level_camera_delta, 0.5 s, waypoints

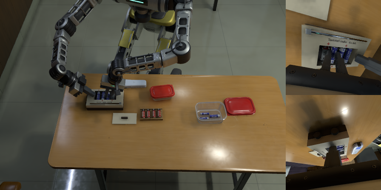R -263 1177 978, 65 76 -1, 1 1 100, 0. L -186 1193 981, -30 95 1, -95 -30 1, 13. Base. Camera 1755, -1 77 64, 100 1 0

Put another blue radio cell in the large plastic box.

R498511501501500502501 L500480500500500500487 B500500500
